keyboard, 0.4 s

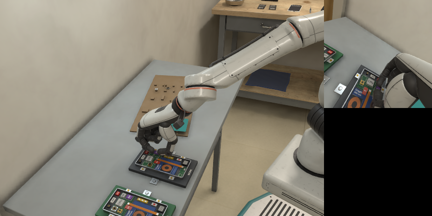R -56 679 717, -3 100 -8, -89 0 45, 1, tips 24 50 155, 25 82 157, 9 62 97, -14 58 87, -30 57 78. Base. Camera 706, -3 57 82, 100 5 0

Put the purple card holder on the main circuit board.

> f6 x1
